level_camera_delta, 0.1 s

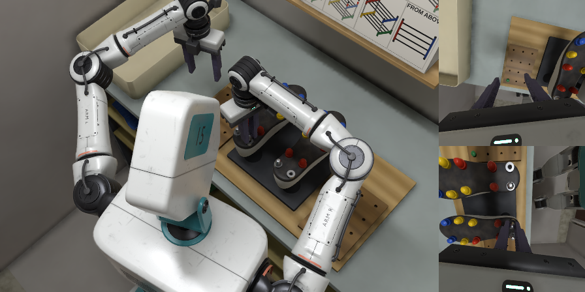R -16 1148 722, 0 100 0, -83 0 -56, 15. L -135 1123 925, -1 100 0, 90 0 -43, 70. Base. Camera 1344, -7 85 52, 100 8 0

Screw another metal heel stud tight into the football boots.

R500505500500498500485 L500500500 B500500500
